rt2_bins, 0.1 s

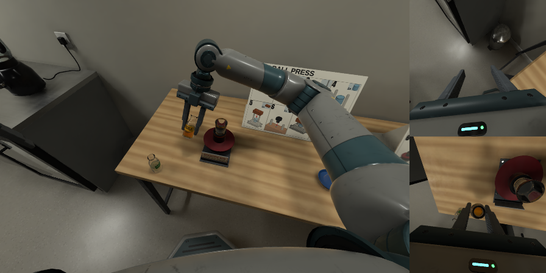R 520 -3 141, -14 26 -96, -46 -87 -17, 39. L 430 507 210, 27 21 -94, 60 -80 0, 77. Base. Head -7 50. Camera 131 -7 560, 63 -8 -77, -13 -99 0

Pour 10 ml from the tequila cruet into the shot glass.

0 126 117 131 130 141 109 197 128 128 128 128 128 128 102 128 128 128 128 128
